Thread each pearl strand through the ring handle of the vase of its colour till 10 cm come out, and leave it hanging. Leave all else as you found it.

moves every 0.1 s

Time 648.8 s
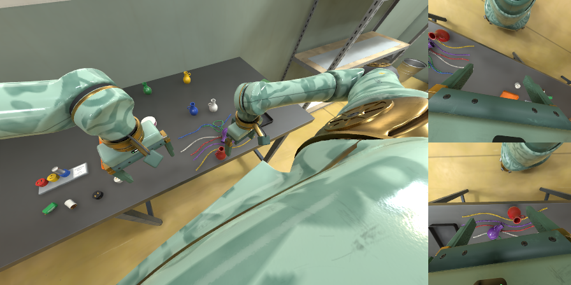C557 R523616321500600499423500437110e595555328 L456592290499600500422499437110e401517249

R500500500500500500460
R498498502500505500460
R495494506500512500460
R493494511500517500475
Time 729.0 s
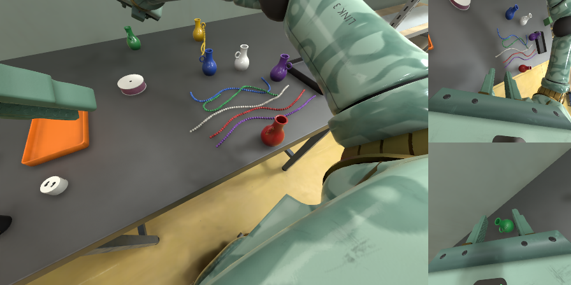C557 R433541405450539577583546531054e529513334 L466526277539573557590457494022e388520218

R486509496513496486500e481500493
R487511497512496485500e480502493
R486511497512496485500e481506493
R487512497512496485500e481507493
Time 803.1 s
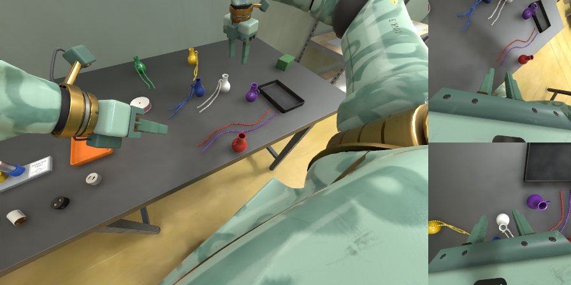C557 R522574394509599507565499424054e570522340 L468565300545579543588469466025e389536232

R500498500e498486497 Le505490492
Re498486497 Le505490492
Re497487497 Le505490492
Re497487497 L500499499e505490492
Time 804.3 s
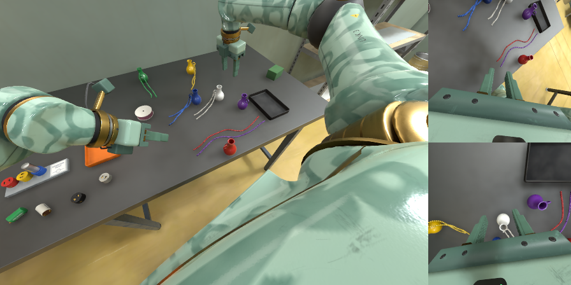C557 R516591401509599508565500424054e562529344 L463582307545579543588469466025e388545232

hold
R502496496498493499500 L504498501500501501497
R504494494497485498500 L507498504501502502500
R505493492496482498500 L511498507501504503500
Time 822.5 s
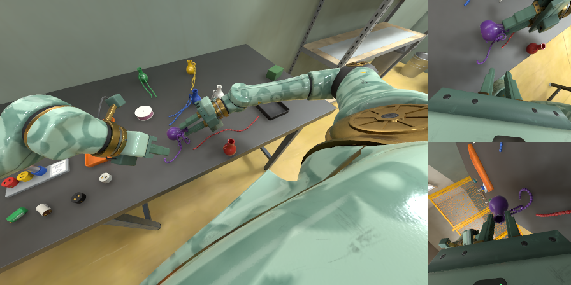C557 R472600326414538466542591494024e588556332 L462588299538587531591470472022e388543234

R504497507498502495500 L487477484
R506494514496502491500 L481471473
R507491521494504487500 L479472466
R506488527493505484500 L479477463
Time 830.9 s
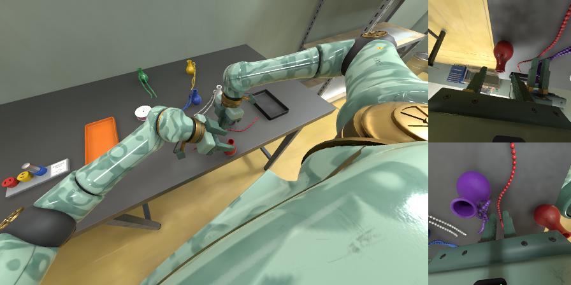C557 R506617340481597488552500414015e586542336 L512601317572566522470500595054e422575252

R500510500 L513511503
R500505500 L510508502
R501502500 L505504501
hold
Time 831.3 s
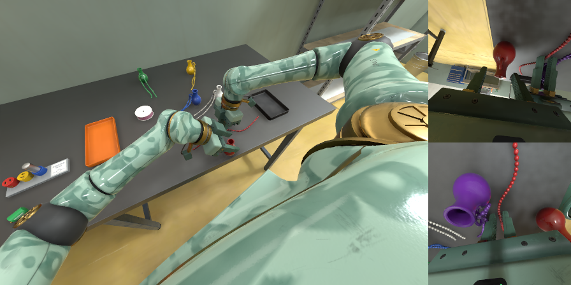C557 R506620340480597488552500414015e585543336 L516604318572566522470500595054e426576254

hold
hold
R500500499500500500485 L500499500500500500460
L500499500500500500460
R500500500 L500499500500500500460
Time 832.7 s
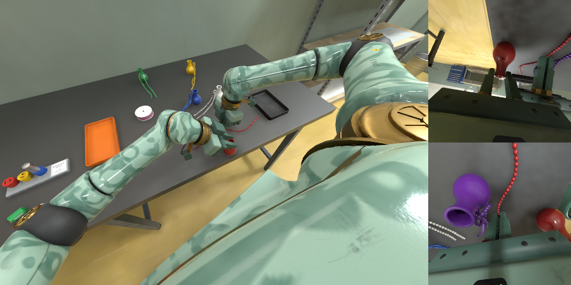C557 R506620340481597488552500414004e585543336 L516604318572566523470500595023e426576253

R493479496498506502500 L498488496503502500500
R484470493497511502500 L497484494506506500500
R474466488495515502500 L496486491509511499500
R466465485493516503500 L494489490510513499500
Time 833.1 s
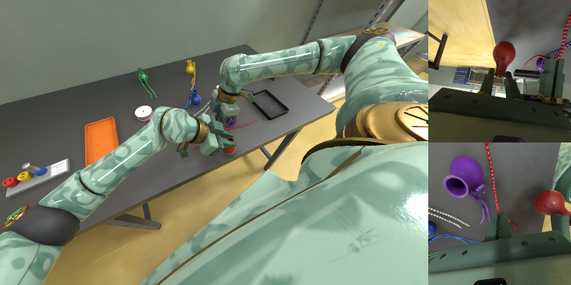C557 R499608338476596487538497408004e584541337 L514599315574564521479492597023e423575253

R462467484493516503500 L493492489510512499500
R461467483493516503500e472487512 L492493487511512499500
R461467483492516503500 L490495487511512498500
R463466484492516503500 L489496487511512498500
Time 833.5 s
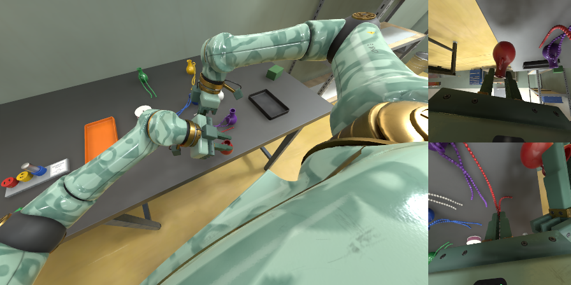C557 R483594331469594484516489402004e573535342 L511596310579559517496477597023e418575250

R468465486491516503500 L488497487511512498500
R478464489491516503500 L488498487512511498500
R487466493491516502500 L487499488512511498500
R494473497493513502500 L486499489512511498500
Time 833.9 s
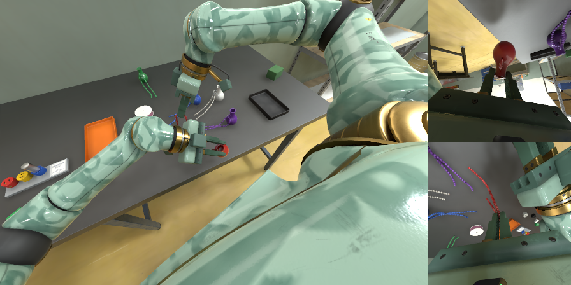C557 R473580326461590481492477403004e567530343 L506595305583554514511461591023e412577245

R498481499495508501500 L485500490511511497500
R500489500 L485501491511511497500
R500493500499501500500 L484501492512511497500
R500495499 L485500494513510497500
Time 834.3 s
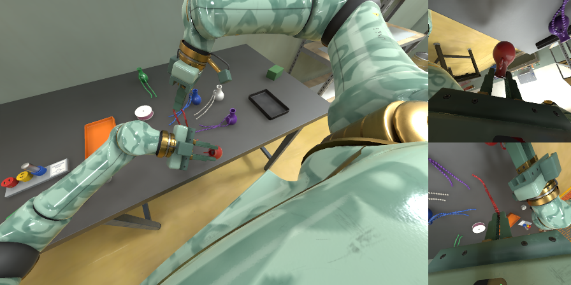C557 R472574326459589480486472405004e568528343 L499596301587549508523446581023e408578240

R500495499 L485501496513510497500
R501495500 L484501497512510497500
R501495500500501500500 L484501499512510497500
R500495499 L485501501513509497500
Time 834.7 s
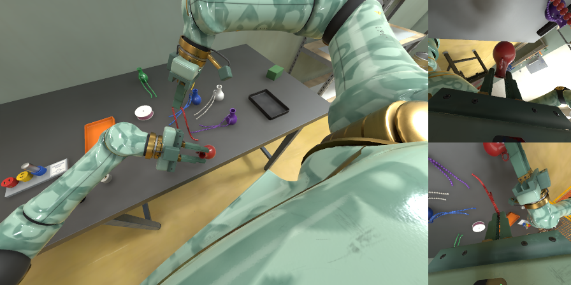C557 R472572326459589480485472405004e568527342 L492596300590543504531431566023e406579237

R500495499 L485501503513509496500
R500495500 L485501504513509496500
R500494500 L486500505513508496500
R501490499 L487499507514508496500
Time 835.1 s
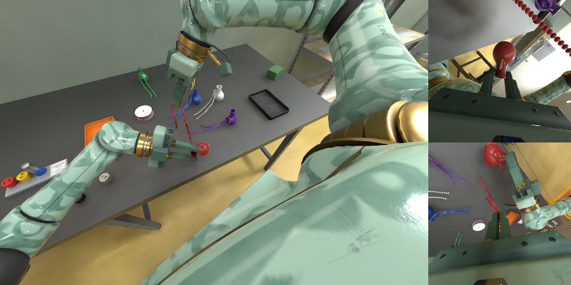C557 R472570327459589480484472405004e568526342 L487597302592539500533420550023e406579236

R501484499 L488499509514508496500
R500472499 L489500510514508495500
R500461499 L491500511513508495500
R501452499500499500500e497477496 L492499512513508495500
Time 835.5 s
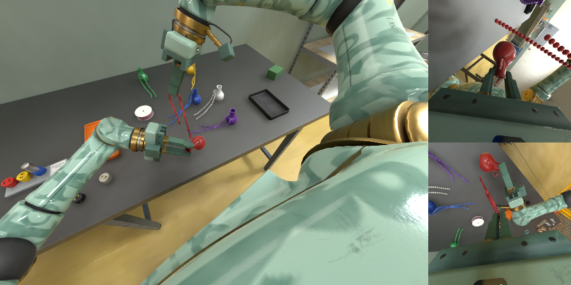C557 R472559326459589480484472405004e567521342 L481597306595531495531409526023e408578240

R501449498e496475495 L493498513514507496500
R501452498e495477495 L494498513514507495500
R500460498e495480495 L496499513514506495500
R500474499 L498499513514506494500
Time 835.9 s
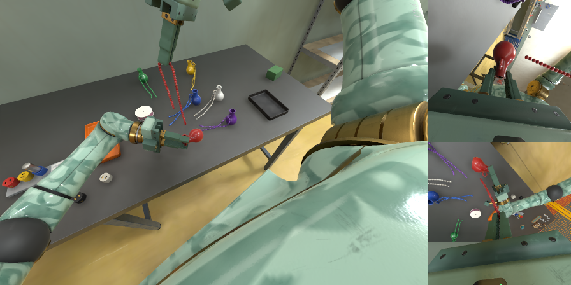C557 R472540326459589480485472405004e565512340 L478597312596526491526404504023e413575246

R500487499 L500499512514506494500
R500494500 L502498512514506494500
L504498510513505495500
L503499506508503497500
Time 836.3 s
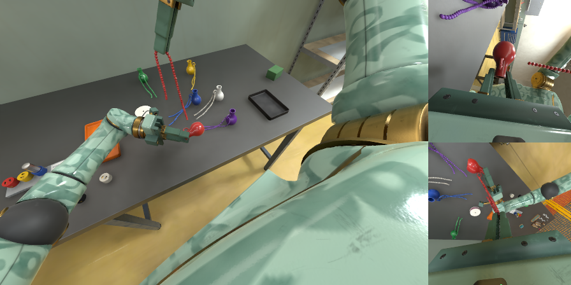C557 R472536326459589480485472405004e564510339 L478596317597520487518403486023e421572253

hold
hold
hold
hold
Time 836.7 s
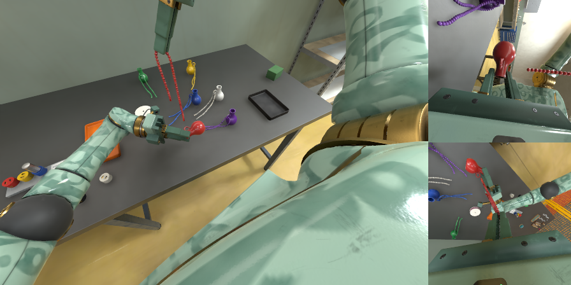C557 R472536327459589480485472405004e564510339 L479596318597519486516403481023e422571255

hold
R501501499
hold
hold
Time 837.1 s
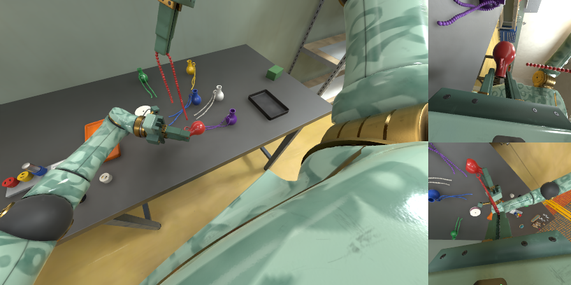C557 R472537326459589480485472405004e565510339 L479596318597519486516403481023e422571254

hold
hold
hold
hold
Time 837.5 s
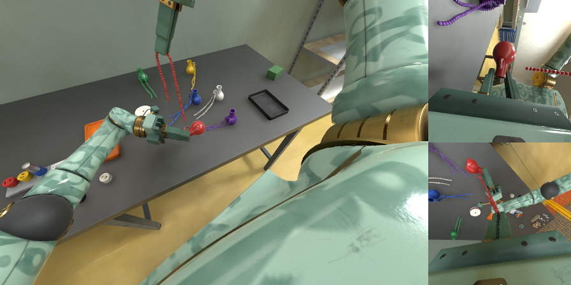C557 R472537326459589480485472405004e565510339 L479596318597519486516403481023e422571254

hold
hold
hold
hold
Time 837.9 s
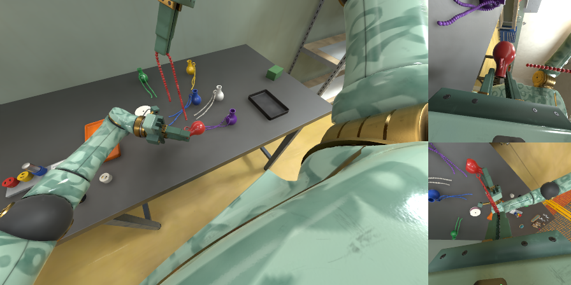C557 R472537326459589480485472405004e565510339 L479596318597519487516403481023e422571254

hold
hold
hold
hold
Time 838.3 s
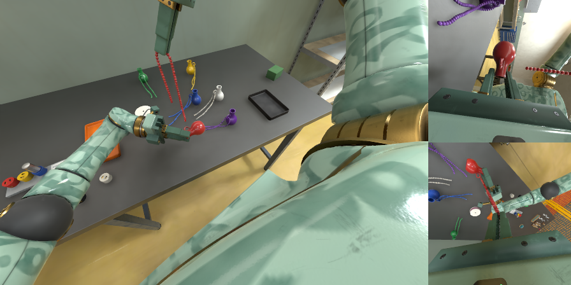C557 R472537326459589480485472405004e564510339 L479596318597519487516403481023e422571254

hold
hold
hold
hold
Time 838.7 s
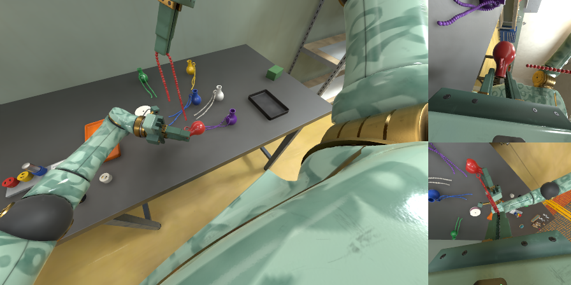C557 R472537326459589480485472405004e564510339 L479596318597519486516403481023e422571254

hold
hold
hold
hold
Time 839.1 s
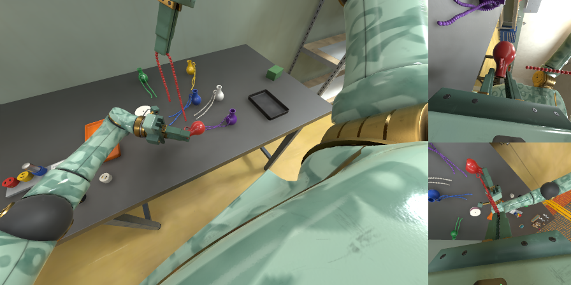C557 R472537326459589480485472405004e565510339 L479596318597519486516403481023e422571254

hold
hold
hold
hold
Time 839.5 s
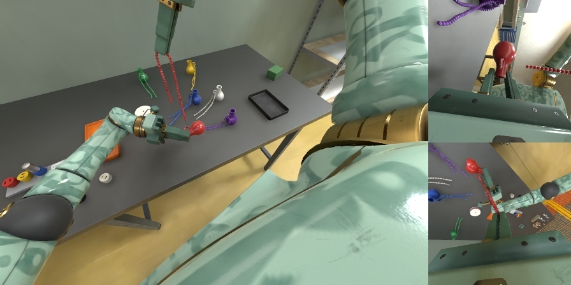C557 R472537326459589480485472405004e565510339 L479596318597519486516403481023e422571254

hold
hold
hold
hold
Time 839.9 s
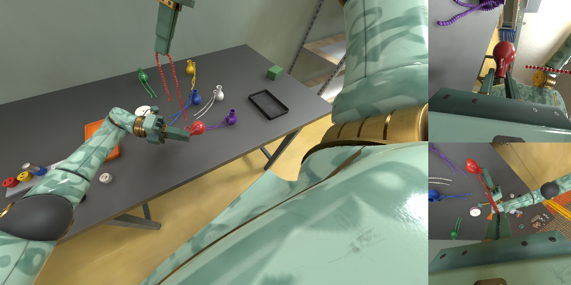C557 R472537326459589480485472405004e565510339 L479596318597519486516403481023e422571254

hold
hold
hold
hold
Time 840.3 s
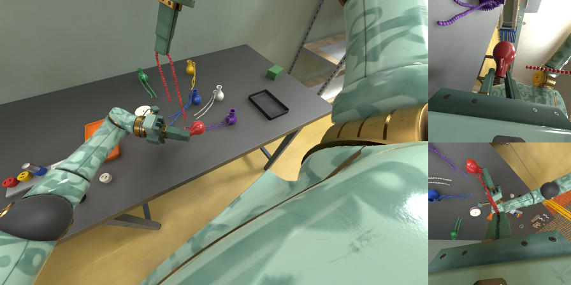C557 R472537326459589480485472405004e565510339 L479596318597519486516403481023e422571254

hold
R500501500 L503499499
R500505500 L505499498
R500511499
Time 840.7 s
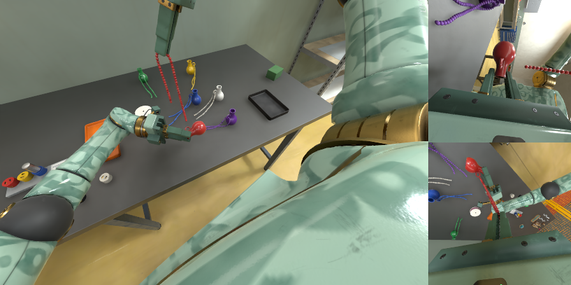C557 R472538327459589480485472405004e565511339 L480596318597519486516403481023e422572254

R500515499
R500516499
R501514499
R501508499
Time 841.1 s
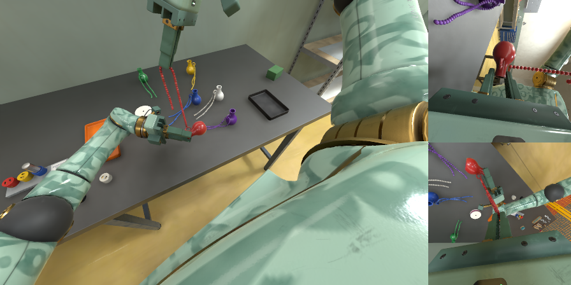C557 R472544326459589480485472405004e566514340 L480596318597519487516403481023e422572254

hold
hold
hold
hold
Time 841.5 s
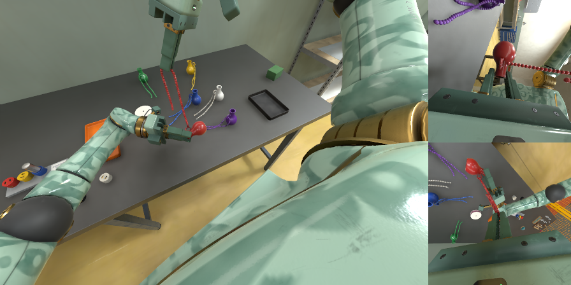C557 R472545326459589480485472405004e566514340 L480596318597519487516403481023e422572254

hold
L501499499
hold
hold
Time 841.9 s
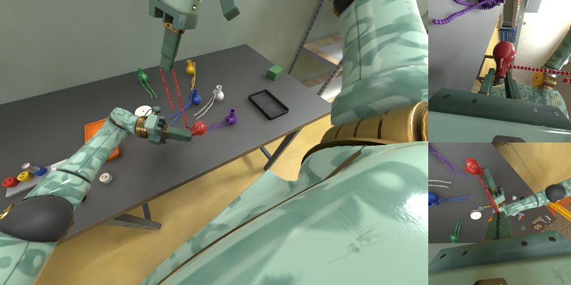C557 R472545326459589480485472405004e566514340 L480596318597519486516403481023e422572254

L500499499
hold
hold
hold
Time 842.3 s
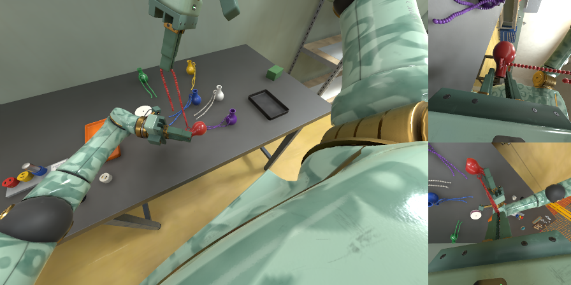C557 R472545326459589480485472405004e566514340 L480596317597519486516403481023e422572254

hold
hold
hold
hold
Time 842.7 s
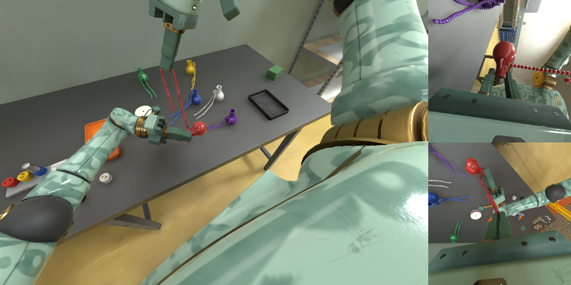C557 R472545326459589480485472405004e566514340 L480596317597519486516403481023e422572254

hold
hold
hold
R500502500
R500505500
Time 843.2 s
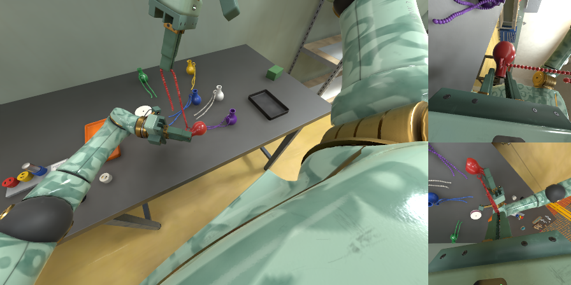C557 R472545327459589480485472405004e566515340 L480596317597519486516403481023e422572254

R500505500
R500504499
R501504499
R501504499
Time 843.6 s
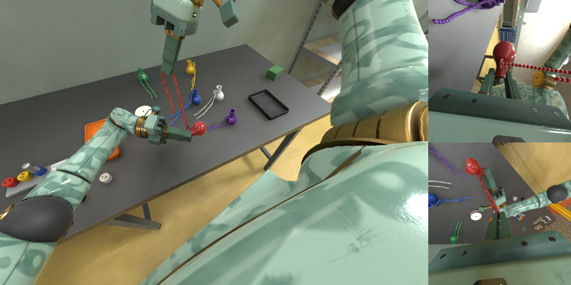C557 R472548327459589480485472405004e566516341 L480596317597519486516403481023e422572254

R500505500
R500508499
R500515499
R500522500
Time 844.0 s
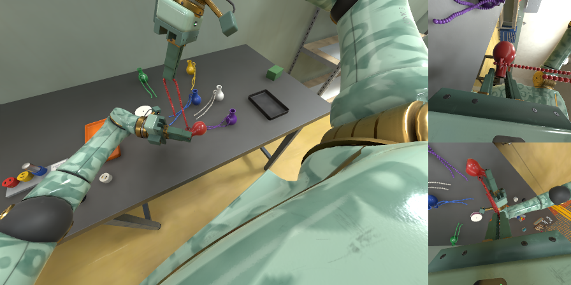C557 R472552326459589480485472405004e566518341 L480596317597519486516403481023e422572254

R500531500
R500538500
R500542500
R500545500
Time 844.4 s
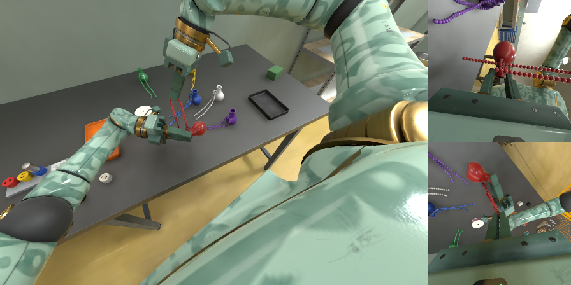C557 R472567327459589480485472405004e567525342 L480596317597519487516403481023e422572254

R500542500e502517502
R500537499e502513501
R500529500
R501521500
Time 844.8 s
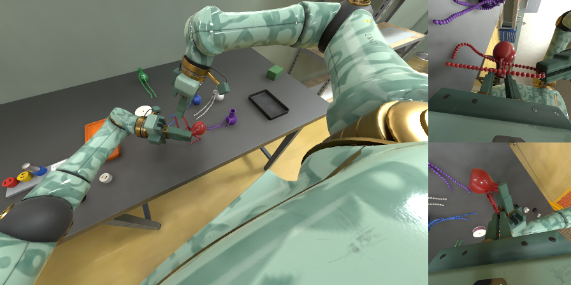C557 R472583327459589480486472405004e568532343 L480596318597519487516403481023e422572254

R501512499
hold
hold
hold
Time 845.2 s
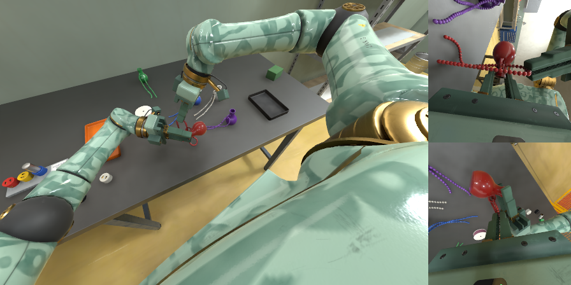C557 R472587326459589480485472405004e568533343 L480597318597519486516403481023e422572254

R500499500
hold
hold
hold
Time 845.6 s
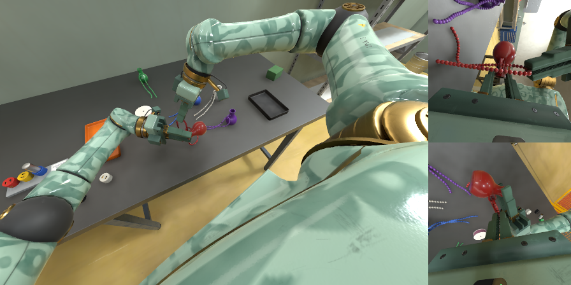C557 R472587327459589480485472405004e568533343 L480597318597519486516403481023e422572254

hold
hold
hold
hold
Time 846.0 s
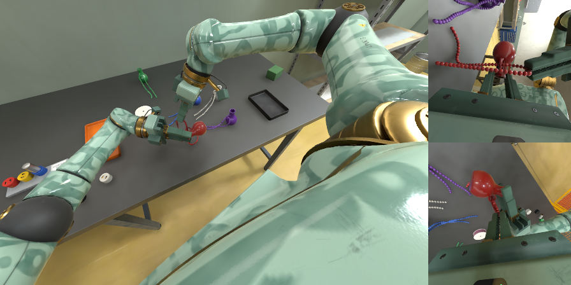C557 R472587327459589480485472405004e568533343 L480597318597519486516403481023e422572254

R500499499500501500518
hold
hold
hold
